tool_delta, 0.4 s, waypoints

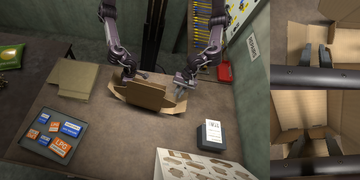R -14 772 438, -5 99 -16, -29 -17 -94, 44. L 251 726 375, -19 92 -35, -94 -7 34, 16. Base. Camera 857, 3 87 48, 100 -3 0

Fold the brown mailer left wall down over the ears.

R501498503501500500501 L490398498477506499498 B500500500
